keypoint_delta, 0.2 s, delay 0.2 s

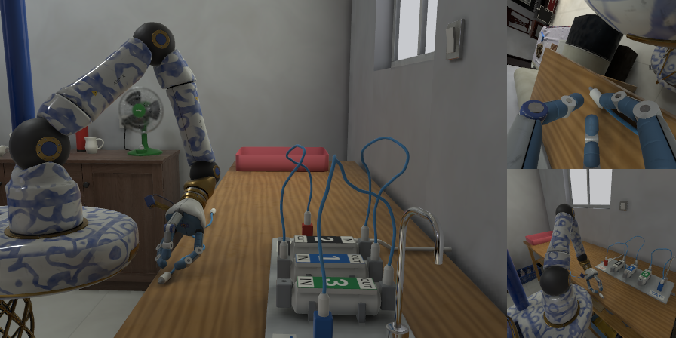R -175 345 888, -22 57 -79, 16 82 54, 23, tips 0 -19 147, 17 10 146, -17 10 147. Base. Camera 384, 0 17 98, 100 1 0

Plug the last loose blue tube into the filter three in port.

R494521487500498497502505502t500499500i501500501m500500500 B500500500
